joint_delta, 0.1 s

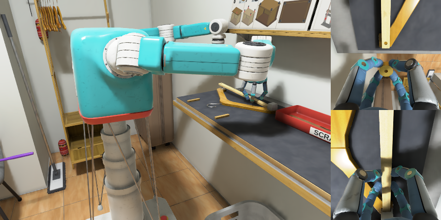R joints 77 47 -64 82 -93 87 -87, 543 -200 45, 2 10 -99, 73 -68 -5, 23, tips 0 -17 123, 19 0 122, 0 19 122, -17 0 122. L joints 91 25 -66 67 -92 96 -72, 533 51 106, 0 0 -100, -68 -74 0, 19, tips 0 17 122, 17 0 123, 0 -16 123, -16 0 123. Torso joints 385. Base. Camera -103 -923 366, 32 87 -37, 93 -36 -5

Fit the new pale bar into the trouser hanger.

R499504499502498500497485t500516492i478499488m502479489r521499488 L500500500500500500500485t500484491i477504487m502522487r523504487
